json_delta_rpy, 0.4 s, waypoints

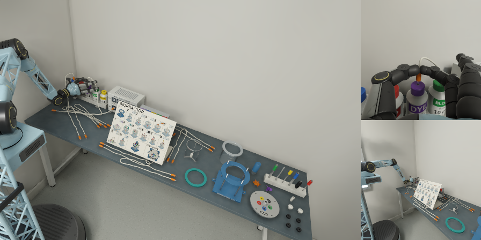R 917 157 987, 92 -34 19, -35 -94 3, 0, tips 0 -14 160, 30 94 177, 0 5 162, -30 94 177. Base. Camera -469 -833 2015, 77 12 -62, 28 -94 17

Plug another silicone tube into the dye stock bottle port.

{"arm": {"position": {"x": 5.7, "y": -2.7, "z": -10.0}, "rotation": {"roll": 0.0, "pitch": 0.1, "yaw": 0.0}, "thumb": {"thumb_x": 0.0, "thumb_y": 7.1, "thumb_z": -4.1}, "index": {"index_x": 0.0, "index_y": -0.1, "index_z": 0.1}, "middle": {"middle_x": 0.0, "middle_y": -10.0, "middle_z": -6.1}, "ring": {"ring_x": 0.0, "ring_y": -0.1, "ring_z": 0.1}}}
